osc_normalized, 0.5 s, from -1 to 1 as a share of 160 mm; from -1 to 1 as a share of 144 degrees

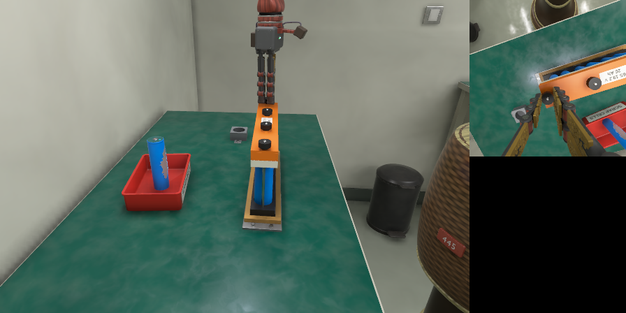R 447 -440 199, -1 0 -100, 58 81 0, 23. Base. Camera 725 379 444, -19 -87 -45, -98 22 -1

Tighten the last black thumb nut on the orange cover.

[0.000, 0.000, 0.000, -0.002, 0.000, -0.417, 0.79, 0.000, 0.000, 0.000]
